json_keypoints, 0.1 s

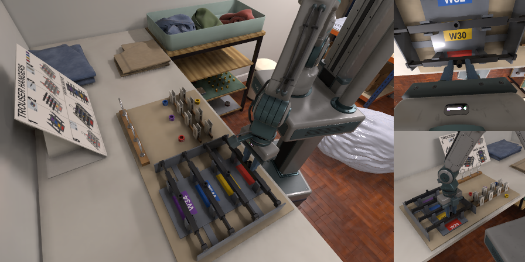R 347 307 92, 0 0 -100, 30 -95 0, 28. Base. Camera 602 630 647, -16 -64 -75, -98 20 4
{"arm": {"points": [347.5, 307.4, 212.4, 340.1, 330.4, 92.4, 354.6, 284.2, 92.4]}, "base": [0.0, 0.0, 0.000]}

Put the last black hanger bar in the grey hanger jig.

{"arm": {"points": [347.6, 307.5, 212.7, 340.2, 330.6, 92.7, 354.6, 284.3, 92.7]}}
